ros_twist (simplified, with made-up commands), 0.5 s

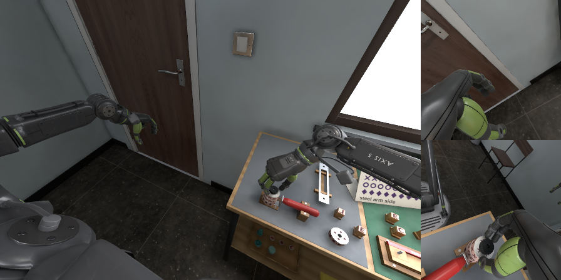R 455 -20 78, 0 0 -100, -54 84 0, 34, tips 15 22 124, 24 72 125, 5 70 125, -10 42 58, -22 41 53. L 450 508 105, 0 -1 -100, -100 1 0, 60, tips 15 -9 125, 24 -84 125, 6 -84 126, -10 -40 66, -22 -39 59. Base. Camera 98 39 563, 66 33 -67, 44 -90 0

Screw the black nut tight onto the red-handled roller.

right_twist: {linear: {x: -0.001, y: 0.002, z: 0.002}, angular: {x: 0.00, y: 0.00, z: 1.91}}
right_gripper: {position: 0.034}
right_thumb: {thumb_x: -0.001, thumb_y: 0.002, thumb_z: 0.000}
right_index: {index_x: 0.000, index_y: -0.007, index_z: 0.000}
right_middle: {middle_x: 0.002, middle_y: 0.000, middle_z: 0.000}
right_ring: {ring_x: 0.000, ring_y: -0.005, ring_z: 0.010}
right_little: {little_x: -0.001, little_y: -0.002, little_z: 0.005}
left_twist: {linear: {x: 0.000, y: 0.001, z: -0.001}, angular: {x: 0.00, y: 0.00, z: 0.00}}
left_gripper: {position: 0.060}
left_thumb: {thumb_x: 0.000, thumb_y: 0.000, thumb_z: 0.000}
left_index: {index_x: 0.000, index_y: 0.000, index_z: 0.000}
left_middle: {middle_x: 0.000, middle_y: 0.000, middle_z: 0.000}
left_ring: {ring_x: 0.000, ring_y: 0.000, ring_z: 0.000}
left_little: {little_x: 0.000, little_y: 0.000, little_z: 0.000}
cmd_vel: {linear: {x: 0.000, y: 0.000}, angular: {z: 0.000}}
